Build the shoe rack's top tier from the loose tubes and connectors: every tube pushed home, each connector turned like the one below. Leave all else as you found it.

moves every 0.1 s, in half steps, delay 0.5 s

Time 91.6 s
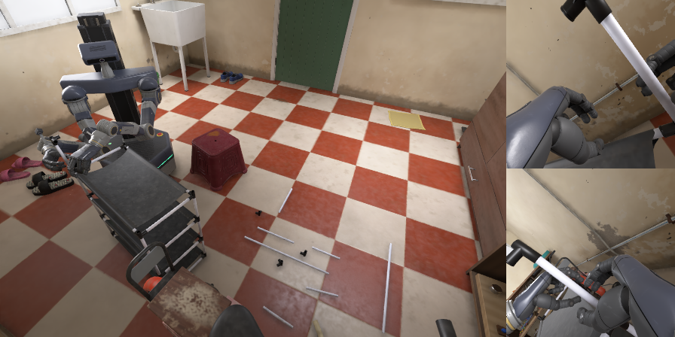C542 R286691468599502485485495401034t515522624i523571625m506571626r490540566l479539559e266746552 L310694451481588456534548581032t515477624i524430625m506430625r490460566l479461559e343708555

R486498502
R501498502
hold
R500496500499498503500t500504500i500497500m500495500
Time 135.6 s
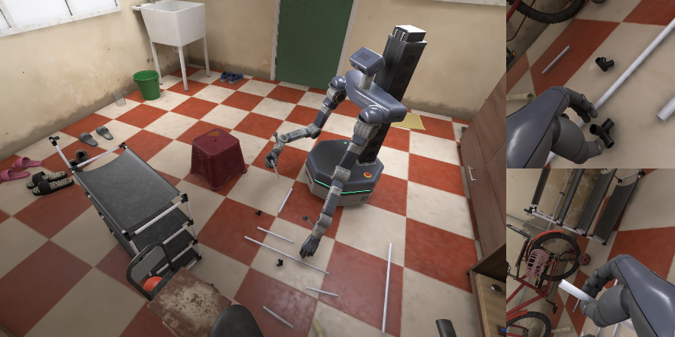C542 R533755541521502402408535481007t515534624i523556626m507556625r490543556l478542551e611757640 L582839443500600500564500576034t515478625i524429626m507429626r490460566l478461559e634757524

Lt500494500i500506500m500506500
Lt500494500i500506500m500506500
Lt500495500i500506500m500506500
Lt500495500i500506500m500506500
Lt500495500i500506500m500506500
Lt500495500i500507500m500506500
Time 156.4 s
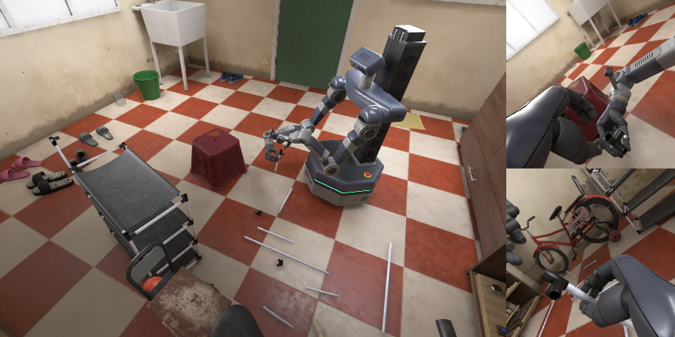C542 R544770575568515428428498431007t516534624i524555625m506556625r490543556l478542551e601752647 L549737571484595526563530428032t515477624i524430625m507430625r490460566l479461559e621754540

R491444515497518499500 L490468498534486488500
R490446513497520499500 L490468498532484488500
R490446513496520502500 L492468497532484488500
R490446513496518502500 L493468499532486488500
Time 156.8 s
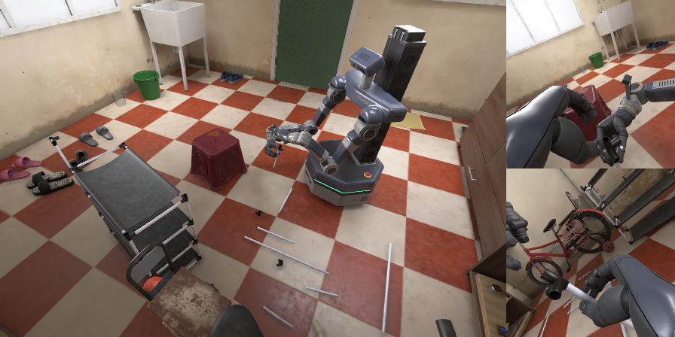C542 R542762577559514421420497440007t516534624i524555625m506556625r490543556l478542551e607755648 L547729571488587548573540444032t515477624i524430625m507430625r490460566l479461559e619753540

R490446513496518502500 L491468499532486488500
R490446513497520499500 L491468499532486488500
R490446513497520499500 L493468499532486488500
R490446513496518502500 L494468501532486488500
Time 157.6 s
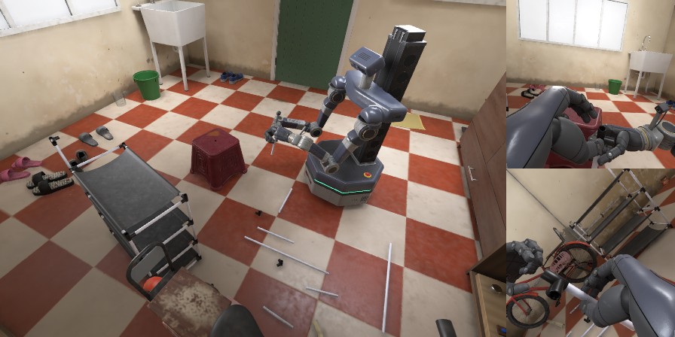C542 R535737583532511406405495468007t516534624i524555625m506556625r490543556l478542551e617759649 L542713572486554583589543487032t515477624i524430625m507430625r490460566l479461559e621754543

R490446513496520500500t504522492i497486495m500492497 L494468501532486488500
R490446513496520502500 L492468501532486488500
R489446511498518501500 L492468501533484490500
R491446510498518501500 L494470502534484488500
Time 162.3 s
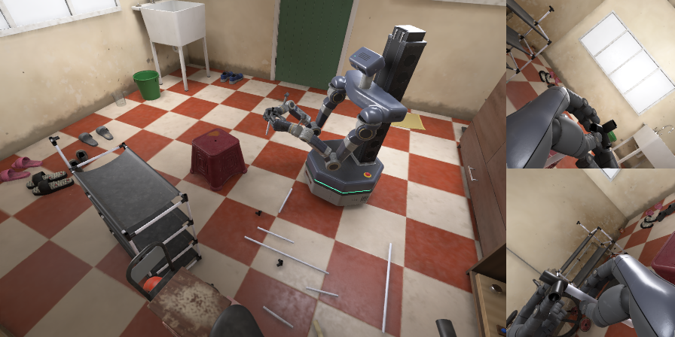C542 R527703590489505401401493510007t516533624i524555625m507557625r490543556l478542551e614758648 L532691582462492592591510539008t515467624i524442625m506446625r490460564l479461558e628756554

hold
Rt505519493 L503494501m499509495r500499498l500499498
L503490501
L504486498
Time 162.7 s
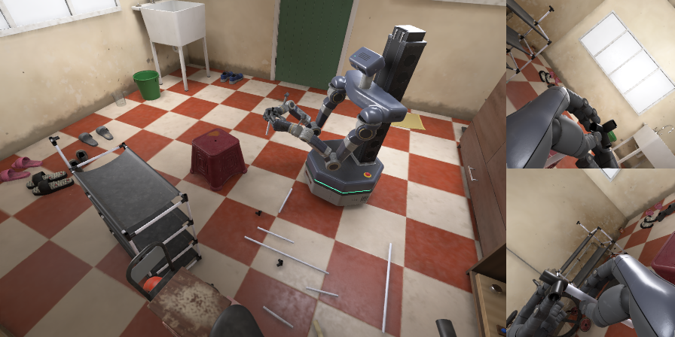C542 R527703590489505401401493510007t516533624i524555625m507556625r490543556l478542551e614758648 L532691582461492592591510539007t515466624i525442626m506446625r490460561l479460555e628756554

L504484498t503478492i497513495m500510495r499499499l500499499
L504480498t503475490i497514494m500511494
L506476498t504472488i496515493m500512493
L506470498t504471487i496516493m499514492r500499499
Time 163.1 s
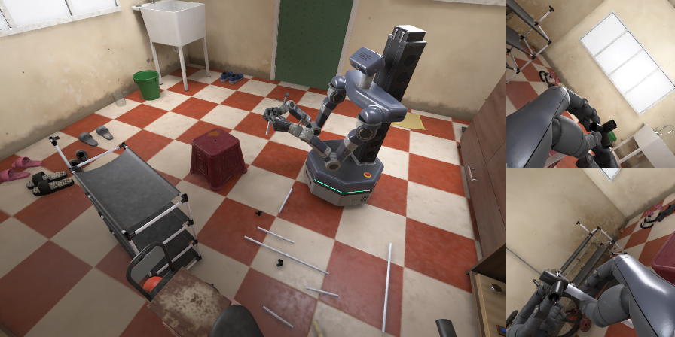C542 R527703590489505401401493510007t516533624i524555625m507556625r490543556l478542551e614758648 L532691582461492592591510539007t515466624i525442626m506446625r490460559l479460553e628756554

L504478498t503474489i496514494m498512493
L504486498t502479492i497512495m497509495r500499499
L502496499r500499499
Rt502520493m499494497 Lt502480493
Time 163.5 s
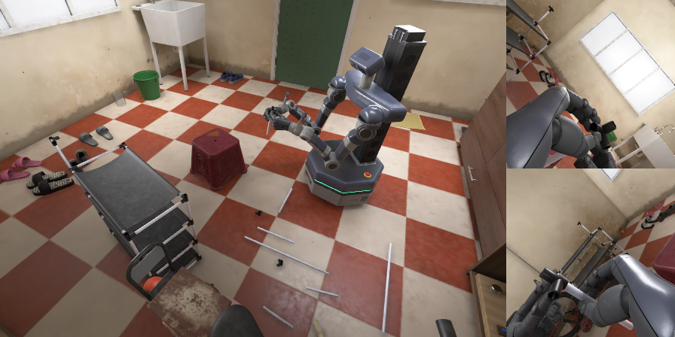C542 R527702590489504401401492510007t518533624i525555625m507556625r490543556l478542551e614758648 L532689582461493592591510539007t515466624i524442626m506446625r490459557l478459551e626755554

Li498513495
R503496501 L503498501499500503500
R507490501497496499500 L508490503496500515500t502479492i498514495
R511484500497492499500 L514482507491502530500t502478492i497514495
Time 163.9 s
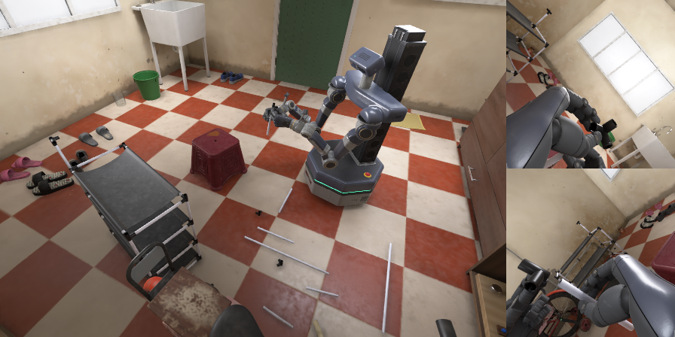C542 R527703590489505401401493510007t518533624i525555625m507556625r490543556l478542551e614758648 L533683581462492592591510539007t515465624i524442625m506446625r490458556l478458551e623754555

R513482499497490497500 L516480506489502535500t502478491m501509496
R515482500495490498500 L516480506489500535500i496515494
R515482500495488498500 L516480506489500535500
R513482499497488499500 L516480506490502537500t501481493i496514494m499507496e503502497
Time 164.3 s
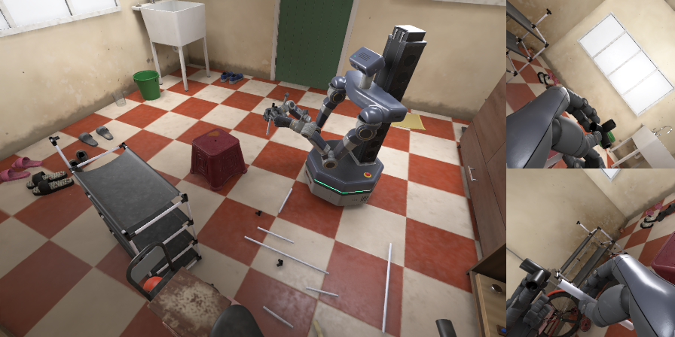C542 R527703590489505401401493510007t517533624i524555625m506556625r490543556l478542551e614758648 L533683581461492592591511539007t515465624i524442625m505446624r490457556l478458551e623754555

R513484499497490499500t501520493 L516480506490502537500
R513484499495490498500e491496510 L517478508489502535500
R514482498495490498500 L516478506489500535500
R513482501495490498500 L516480506488500538500
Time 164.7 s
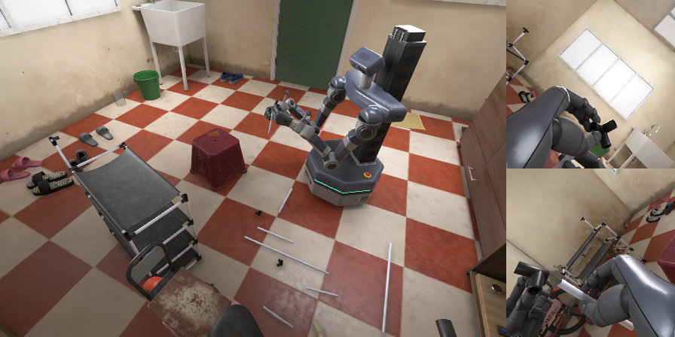C542 R529699590495503400400495505007t517533624i524555625m506556625r490543556l478542551e612757648 L535680583464491593587532537006t515465624i525441626m506446625r490457556l478458551e625755553

R515482500497488497500 L516480506488500538500
R513482501497488497500 L518478507490502537500
R513482501496490500500 L518478506489502535500
R515482500496490500500 L516478506489500535500
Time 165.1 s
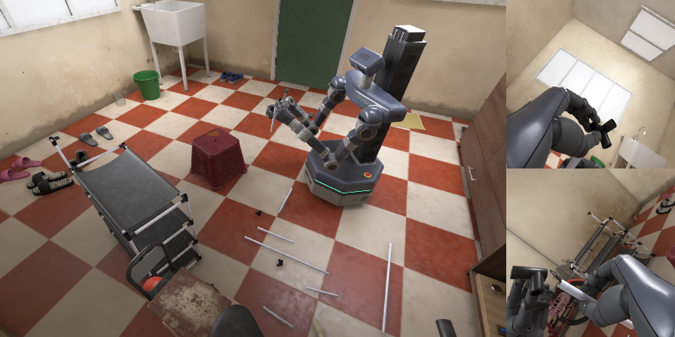C542 R533695590504499400400496496007t516533624i524555625m506556625r490543556l478542551e609756650 L539675585468490594574560531006t515465624i524441625m505447624r490457556l478458551e625755552

R516484502497488499500 L516478506490500537500
R517486504499488498500 L517478508488502538500
R519486503499490498500 L516478506487502536500
R519486505499490498500 L516478506489500535500
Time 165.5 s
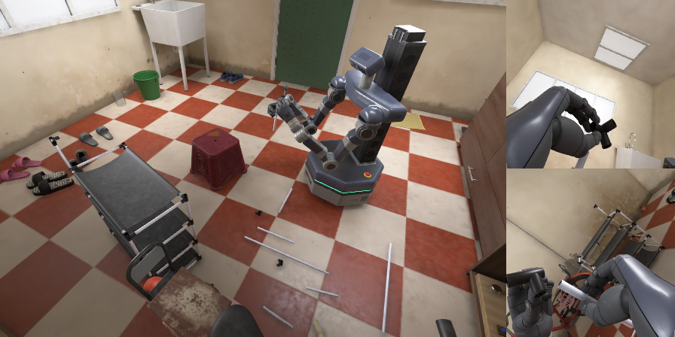C542 R536692590512496401401498488007t516533624i524554625m506556625r490543556l478542551e607755650 L542671586471490595557578526006t515465624i524441625m505447624r490457556l478458551e622754551

R519486505499488498500 L516478506489500535500
R519486505499488498500 L516480506489502535500
R519486505500488500500 L516480506489502535500
R519486505500488500500 L518478507489502535500i497515494m500506497
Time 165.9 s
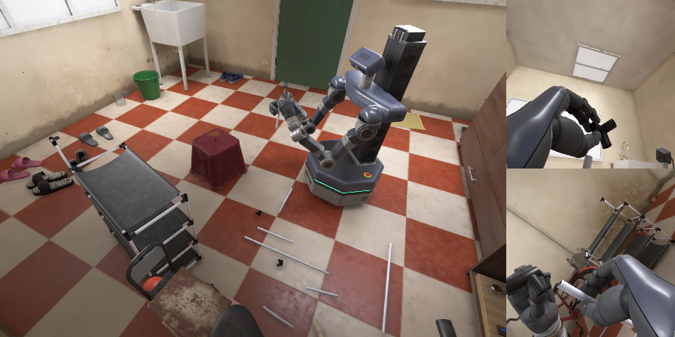C542 R539688590521493402402499479007t516533624i524554625m506556625r490543556l478542551e604754651 L546666588475491596530594517006t515465624i524441625m505447624r490457556l478458551e617751552

R519486505497488499500 L518478507487502536500
R519486505497488499500 L516478506490500537500
R519486505500488500500 L516478506490500537500
R519486505500488500500 L517478508489502535500
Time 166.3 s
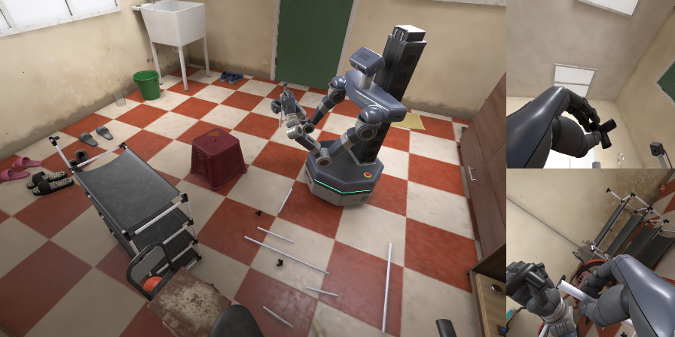C542 R544685591529492404404500471007t516533624i524554625m506556625r490543556l478542551e602752652 L549662589478493597504600508006t515465624i524441625m505447624r490457556l478458551e610746553

R519486505499488498500 L516476506489502535500
R518484507499490498500 L518478506489500535500
R519480509502490499500 L518478506489500535500
R519478509502488499500 L517478508487502536500
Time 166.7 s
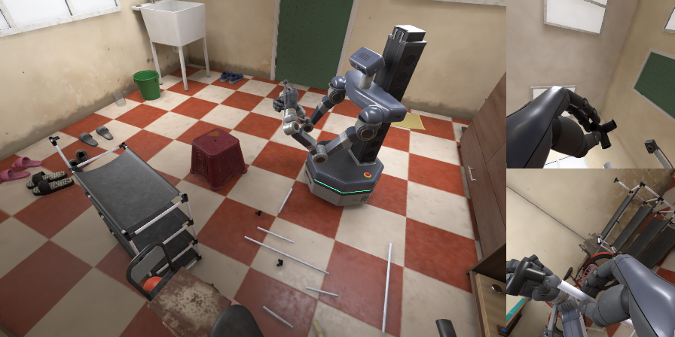C542 R548683593537491408407500463007t516533624i524554625m506556625r490543556l478542551e600751653 L552657591480496598477597499006t515465624i525442625m505447625r490457556l478458551e603740553

R519476509502488499500 L517478508487502536500
R520476511502488499500 L518478506489500535500
R520476511502490499500 L518478506489500535500
R520476511502490499500 L518478506489502535500
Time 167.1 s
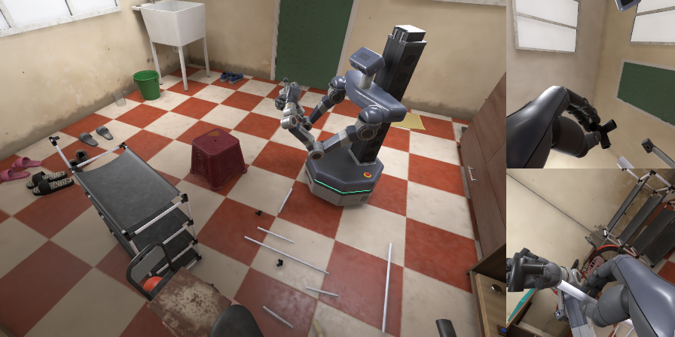C542 R552680594544491411410501456007t516533624i524554625m506556625r490543556l478542551e598750654 L555653593481499598455589492006t515465624i525442625m505446625r490457556l478458551e596733552

R521474513503488501500 L518478507489502535500
R518474512502488499500 L517478508489500535500
R518476512502490499500 L516478506489500535500
R520476511502490499500 L518478506489502535500
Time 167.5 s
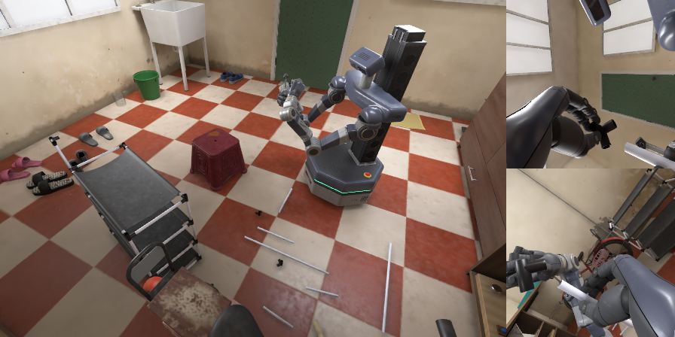C542 R557675597552492415415503448007t516533624i524554625m506556625r490543556l478542551e594746655 L559648594481504598430570484006t515465624i525442625m505446625r490457556l478458551e590724550

R520474511502488499500 L518478507489502535500i496516494m501506498
R520474511502488499500 L518478507489500535500
R520476511503490501500 L518478506487500536500e489454470
R517478510502490499500 L518480506488502533500e490454467
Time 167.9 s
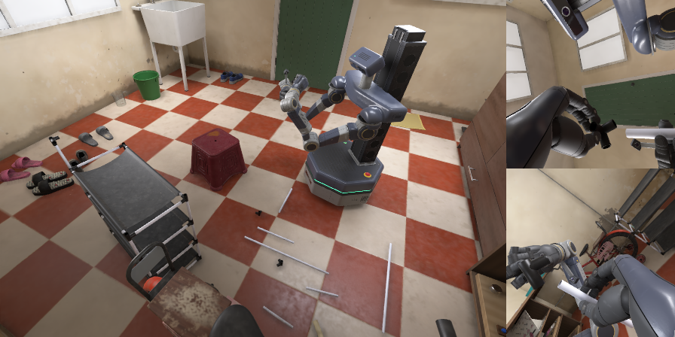C542 R561670600559492420420504441007t516533624i524554625m506556625r490543556l478542551e589742657 L563644596481507598414547480006t515465624i525442625m505446625r490457556l478458551e586714549

R511486506 L512488502493502520500e495472483
R505494502t501520492 L504494500499500507500
hold
hold
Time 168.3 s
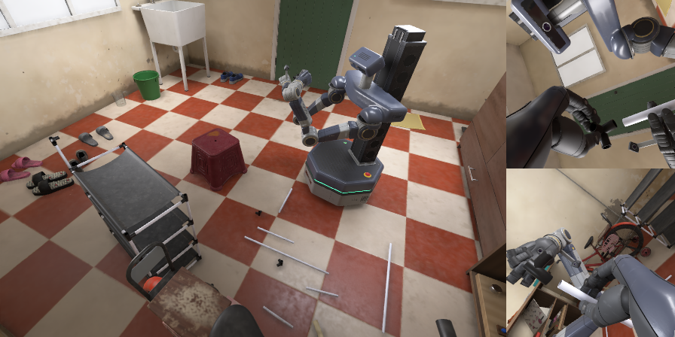C542 R565664603565493425425505434007t516533624i524554625m506556625r490543556l478542551e585738658 L566639598479510597405521477007t515465624i524442626m506446626r490457556l478458551e582703547

hold
Rt502521492m500492496
L503502503
L506508504501500497500
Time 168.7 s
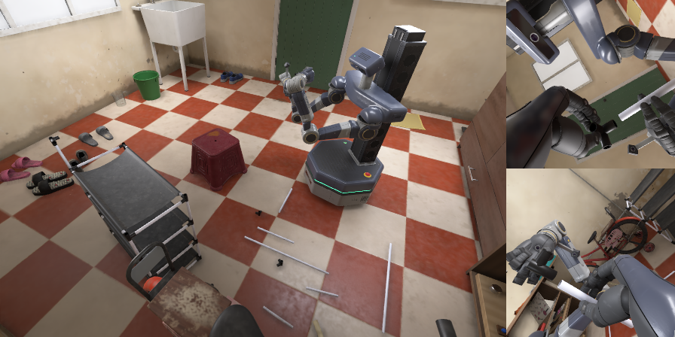C542 R567662604568493427428506431007t516533624i524554625m506556625r490543556l478542551e583736659 L568637598478512597403504477007t515466624i524442626m507445626r490457556l478458551e581697543

L507510506
L507510506503500497500
L507508506501500497500
hold
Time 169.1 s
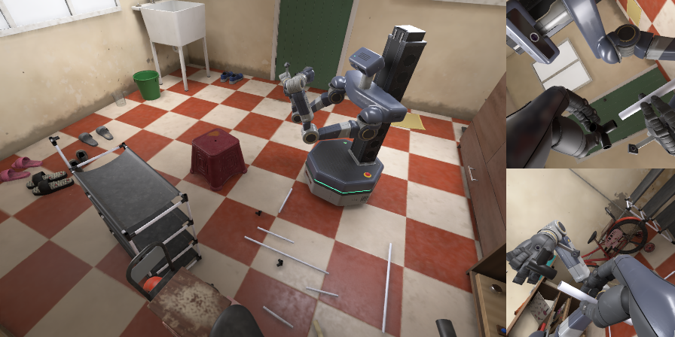C542 R567662604568493427428506431007t515534624i524554625m506557625r490543556l478542551e583736659 L568637598478512597403504477007t515466624i524442626m507445626r490457556l478458551e581697543

hold
L502500499
hold
Lt503480492
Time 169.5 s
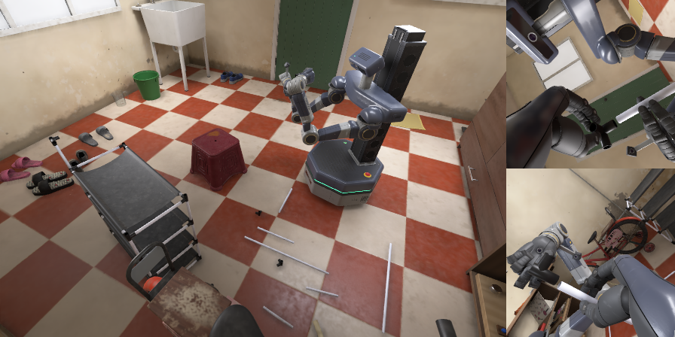C542 R567662604568493427428506431007t515534624i524554625m507557625r490543556l478542551e583736659 L569638600478512597403506477007t515466624i524442626m507445626r490457556l478458551e581700544

hold
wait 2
L504500498t503478492i496516493m499507496
L504502498
L504504498
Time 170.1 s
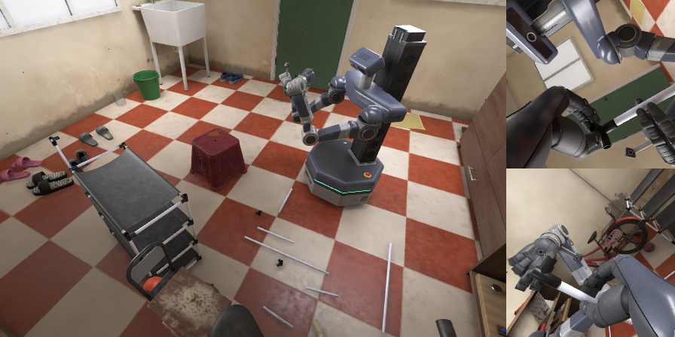C542 R567662604568493427428506431007t515534624i524554625m507557625r490543556l478542551e583736659 L569639600478512597403507477007t515466624i524442626m507445626r490457556l478458551e582701544

L504504498t502477491i497517492m499508496
L501504497
Rt503521492i496488495 L501506497t502475490i497518492
L502506499m500509496
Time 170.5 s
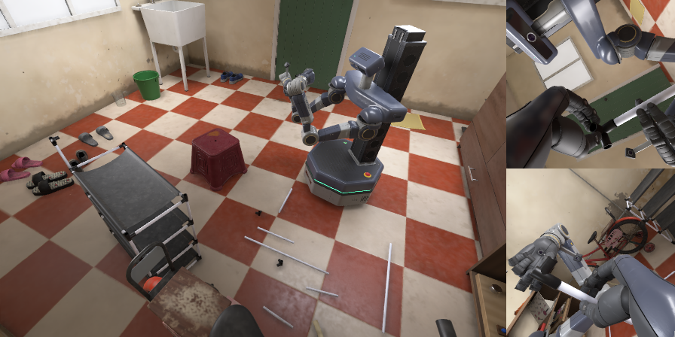C542 R567662604568493427428506431007t515534624i524554625m507557625r490543556l478542551e583736659 L569639600478512597403507477007t516466624i524442626m506446625r490457556l478458551e582701544

L502506499t503473489i497519492m500510495
L502506499t504472487
Rt505522492m499491496 L502506499m500511494
L502506499i497519491
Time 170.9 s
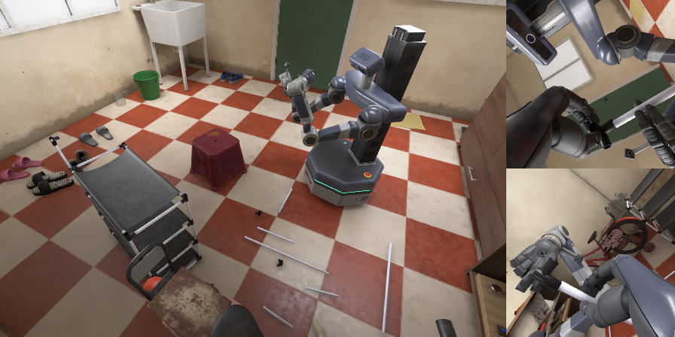C542 R567662604568493427428506431007t515534624i524554625m507557625r490543556l478542551e583736659 L569640600478512597403507477007t515466624i523442625m505446625r490457556l478458551e582702544

hold
hold
L502504499
Lt507474489i494519491m499514493
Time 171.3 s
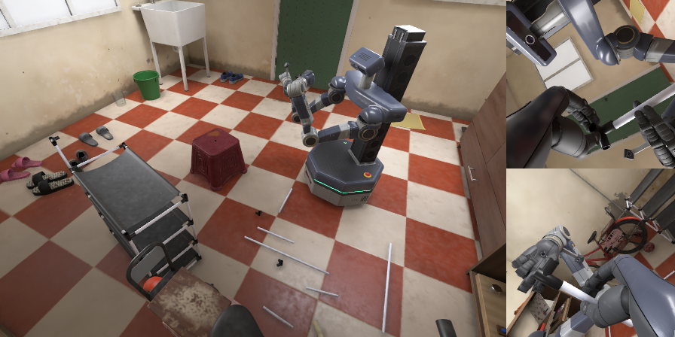C542 R567662604568494427428506431007t514534623i522555625m507557625r490543556l478542551e583736659 L570641600478511597403507477006t514465624i523442625m505446625r490457556l478458551e582703544

L502502499500498496500
Rt503521492i499488495m499493496 L502500499500498489500
L500500500500498485500t508473489
L500500500502498484500
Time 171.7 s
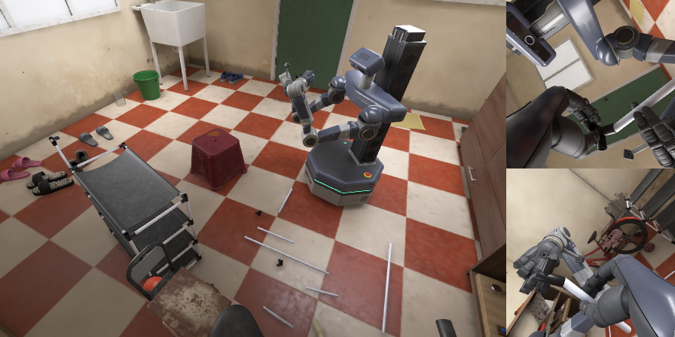C542 R567662604568493427428506431007t516534624i522555625m507556625r490543556l478542551e583736659 L570642600478511597403507477005t512464623i526444625m507444626r490457556l478458551e582703544

L502500499502498484500t509472488
L503500501500500485500
L503500501499500483500
Rt504522492m499491496 L503500501501498482500
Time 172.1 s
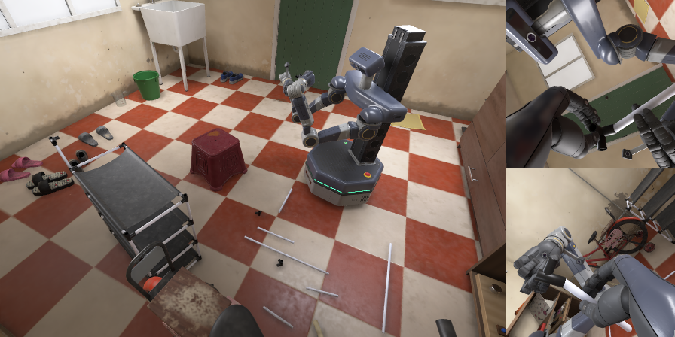C542 R567662604568493427428506431007t516534624i523555625m507556625r490543556l478542551e583736659 L570642599477512597404512476006t512465623i525444625m508444626r490457556l478458551e582704544

L503498501502498488500
Lt509472488
L502500499499500498500
hold
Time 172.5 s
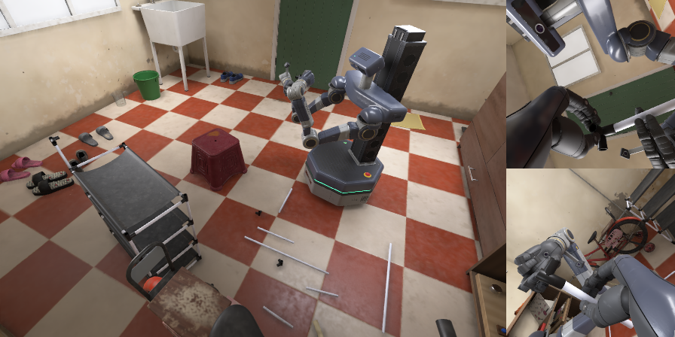C542 R567662604568493427428506431007t515534624i523555625m507557625r490543556l478542551e583736659 L569642600478513597406522475006t513465624i525444625m508444626r490457556l478458551e583706544

Lt510471487
hold
L502502499
L504504498
L504504498
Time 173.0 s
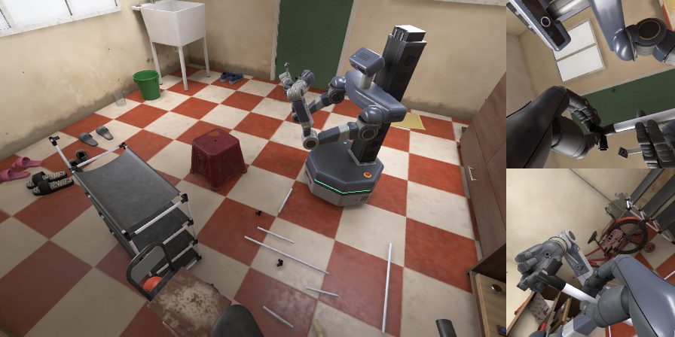C542 R568662604569493427428506431007t515534624i523555625m507557625r490543556l478542551e583736659 L569642600478515596408530474007t513466624i525444625m508445626r490457556l478458551e583708545

Rt505521492 L502504499t511471487m497514492
hold
hold
hold
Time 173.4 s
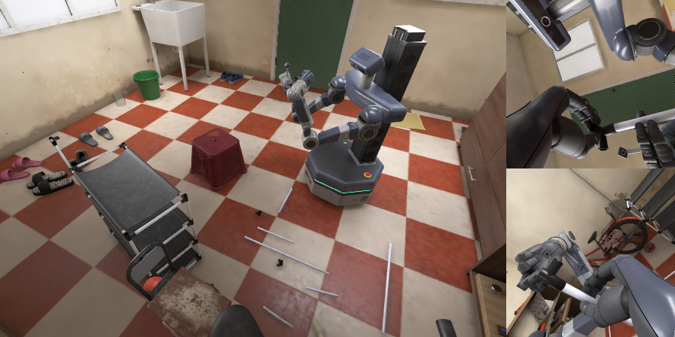C542 R567662604569493427428506431007t515534624i523555625m507557625r490543556l478542551e583736659 L569642600478515596408530474007t514466624i525444625m508445626r490457556l478458551e583708545

Rt503511497i499494498m499495498 Li495520490m502508496
Rt500501500i500500501m500499500
Rt500499500i500502500m500502500
Rt501498500i500503500m500503500 Li500521491m500506497
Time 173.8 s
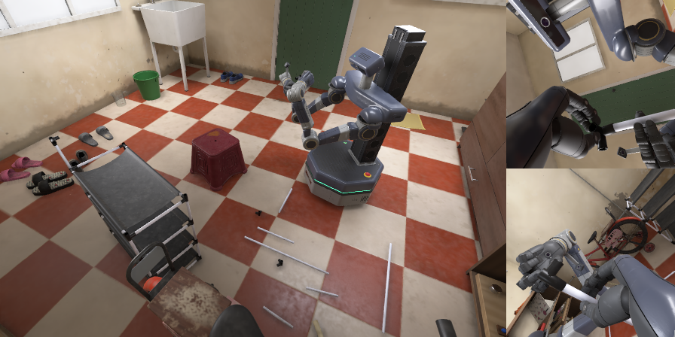C542 R567662604569493427428506431007t515534624i523555625m507557625r490543556l478542551e583736659 L569642599478515596408530474005t514465623i525444625m504446625r490457556l478458551e583709545

Rt502498499i500504499m500505499 Lt508472488m500502499
Rt502494500i500511500m500509500r500499502l500499501 L502498499i499523490
Rt501490500i501514500m500513500r500496504l500500503 Lt504479491i491524489m499503498
Rt500492500i500514500m500513500r500499505l500499504 Lt505477490i491526488m499504497
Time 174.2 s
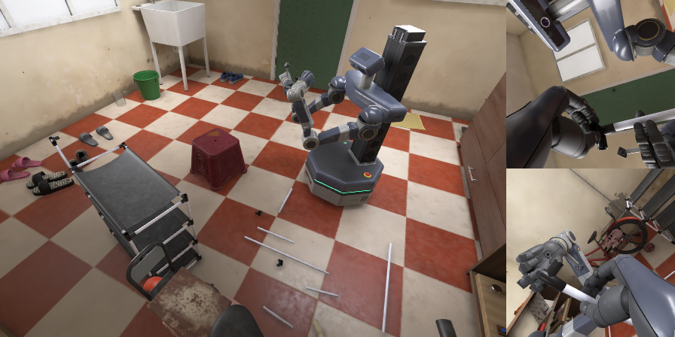C542 R567662604569494427428506431008t514533624i523555625m506557625r490543556l478542551e583736659 L569642599478515596408530474004t514465623i522441626m505449623r490457556l478458551e583709545

Rt500496500i500508500m500507500r500499503l501497504 Lt504484494i498523491m500501499
Ri500503500m500502500r500500506l501498505 Lt504493498i495516494m501495503r500499499l500500499
Rm500499500 Lt504493498i495515494
Ri500499500r500499505
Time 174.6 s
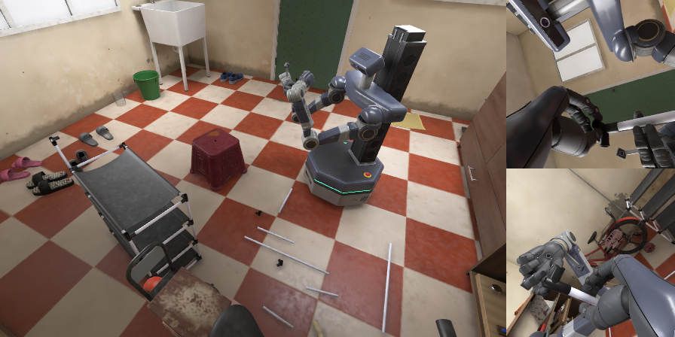C542 R567661604568493427428506431017t515529624i523560625m507562625r490543556l478542551e583736659 L569643600478515596408530474000t518462623i528439626m506454621r490457556l478458551e584709545

Rr500500502l500500502 Lt503488496i498513495
hold
Lt502487496i498511496r500500501l500500501
hold
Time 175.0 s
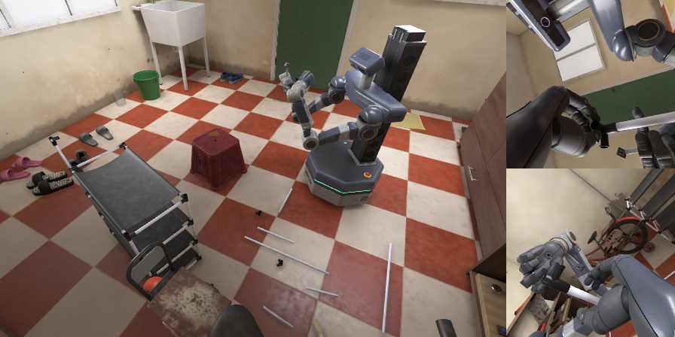C542 R567661604568493427428506431037t515521624i524573625m507574625r490541561l478539556e583736659 L569643599478515596408530474002t517464624i524440626m505455620r490457556l478458551e583709545

hold
hold
Lt501488496l501500500
R503504501
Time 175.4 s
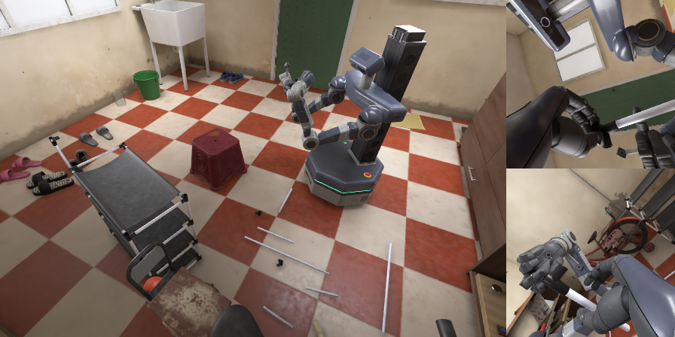C542 R567662604568493427428506431036t515521624i524572625m507573625r490540566l478539559e583736659 L569643599478515596408530474005t518467624i523441625m506452622r490456555l478458550e583709545

R504522505501500502500
R506536508503500501500 Lt502487496i499512496
R507540510503500501500 Lt502484494i499513495m500502498
R508540509503500503500 Lt503480493i498515494m500503498
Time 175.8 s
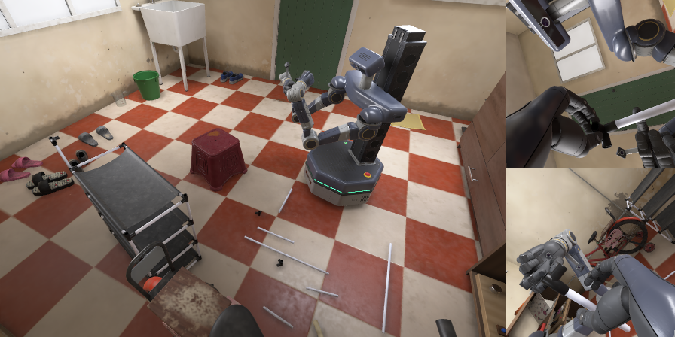C542 R567662604568493427428506431036t515521624i524572625m507573625r490540566l478539560e583736659 L569643599478515596408530474005t518466624i523441626m506452623r490456556l478458551e583709545

R508540509 Lt503481493
R506534508503500501500 Li496516494m499503499
R504518505 Li497517494
hold
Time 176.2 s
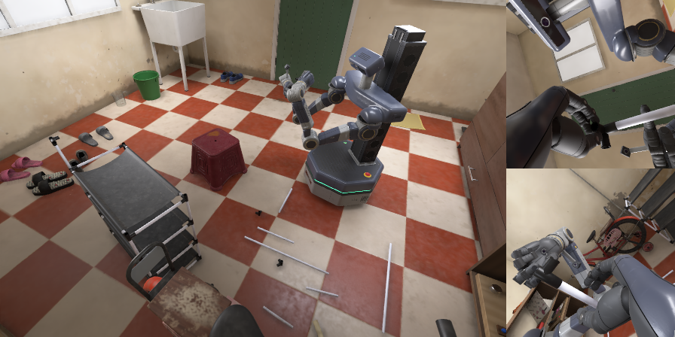C542 R568666605568494427428507431036t515521624i524572625m507573625r490540566l478539560e586739659 L569643599478515596408530474005t516466624i523441626m506451623r490456556l478458551e583709545

Lt503484494m500499500
Lt504491498i496513495m501497502
Li495513495
hold
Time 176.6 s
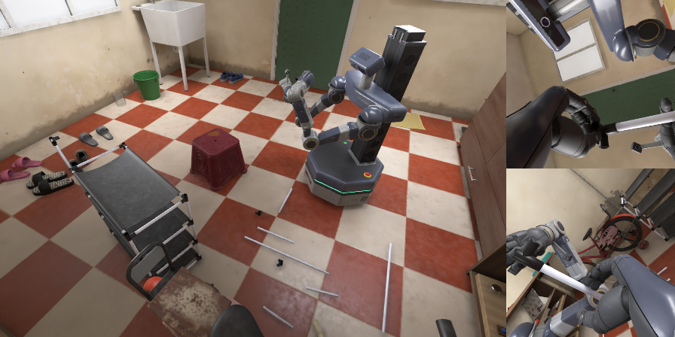C542 R569675607568496427427507432036t515521624i524572625m507573625r490540566l478539560e591744659 L569643599478515596408530474003t516465624i524441626m506453621r490456556l478458551e583709545

Lt505487496i497514495m500501500
R499498498501500502500 Lt506482493i497516493m500502498
R493498499499500507500 Lt506481493i497517493m500503498
R488498497498500512500 Lt506480493i496519493m500504498
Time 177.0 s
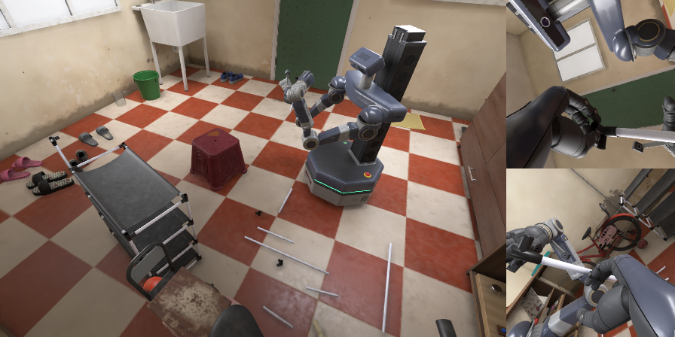C542 R569675608568497427427507432036t515521624i524572625m507573625r490540566l478539560e592744659 L569643599478515596408530474002t514464623i526441626m505454621r490456556l478458551e583709545

R485496496497502514500
R487494495497502514500 Lm499503499
R486496497497500514500
R486496497498500516500
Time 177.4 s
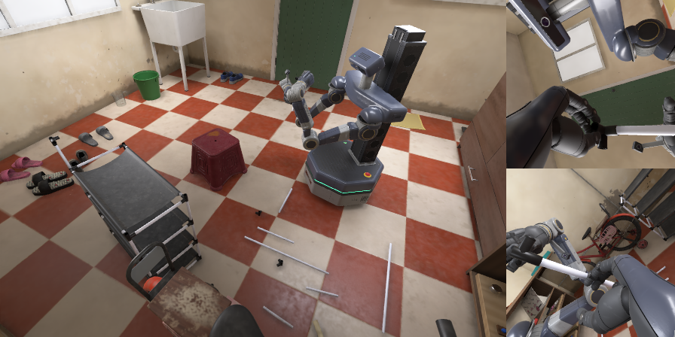C542 R569675608568497427428507431036t515521624i524572625m507573625r490540566l478539560e591744659 L569643599478515596408530474003t514465624i524441626m506453622r490456556l478458551e583709545

R486496497497502514500 Lt506485495i493517493m500499500
R488496497497502514500 Lt506489497i494514494m500498501
R487498495497500514500
R488496497499500513500
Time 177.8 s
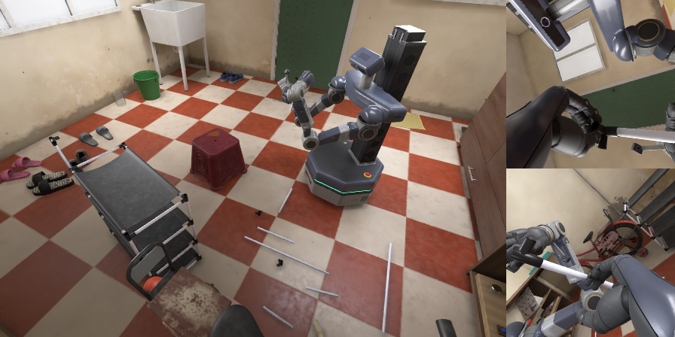C542 R566675607568502427427498432036t515521624i524572625m507573625r490540566l478539560e590742659 L569643599478515596408530474001t515464624i527442626m506455621r490456556l478458551e583709545

R493496499 Lt505486496
R499498498499500503500
hold
hold
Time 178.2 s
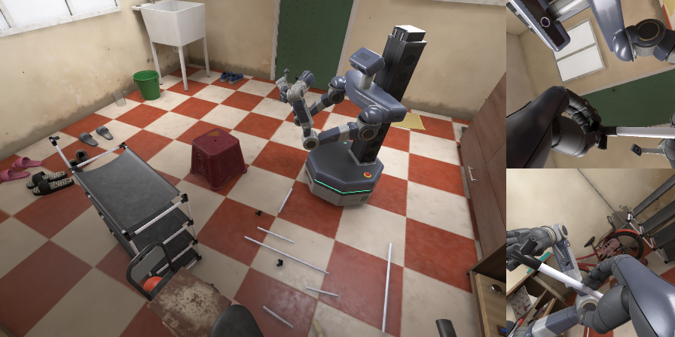C542 R563675606567507426427490432036t515521624i524572625m507573625r490540566l478539560e588741658 L569643599478515596408530474001t514464624i526442627m505455621r490456556l478458551e583709545

hold
hold
R507500495494500496500
R511502489490498491500
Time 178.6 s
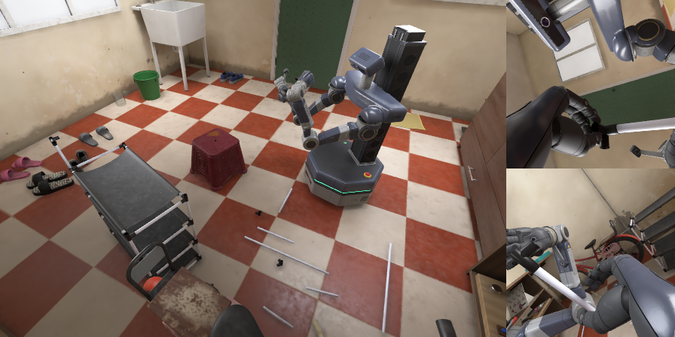C542 R560674606567512426428484432036t515521624i524572625m507573625r490540566l478539560e586740658 L569643599478515596408530474003t515466625i525442626m505454622r490456556l478458551e583709545

R512502486487496490500
R512502488488496492500
R512502488488498492500
R512502486487498490500
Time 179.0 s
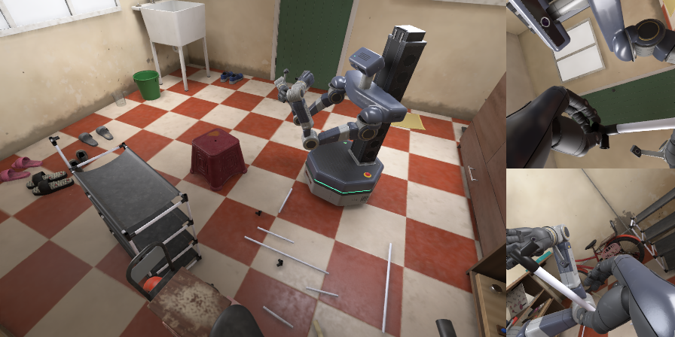C542 R561674606567511426428484433036t515521624i524572625m507573625r490540566l478539560e586740658 L569643599478515596408530474003t516466625i525442626m505454622r490456556l478458551e583709545

R512502486487496490500
R511500489488498492500
R506500493493498494500
R503500497
